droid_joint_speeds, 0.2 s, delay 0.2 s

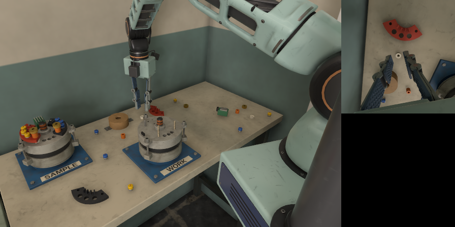R joints -35 62 -29 69 31 56 42, 613 211 59, -1 0 -100, -64 -77 1, 29. Torso joints 377. Base. Camera -203 349 513, 82 -25 -52, -29 -96 0

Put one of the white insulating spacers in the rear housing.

[0.00, 0.04, 0.01, -0.02, 0.01, -0.02, 0.01, 0.79, 0.000, 0.000, 0.000, 0.00]
